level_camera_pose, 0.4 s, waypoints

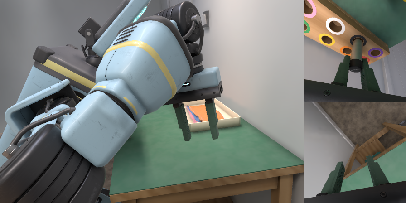R 75 192 407, 15 99 -6, -91 16 38, 45. L 226 290 1364, 41 88 25, -52 0 85, 22. Base. Camera 1178, -3 27 96, 99 11 0
R519548352515599494409516538045 L556573591541588525448500585022 B500500500

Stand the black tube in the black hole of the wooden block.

L556574591541588525449500586018
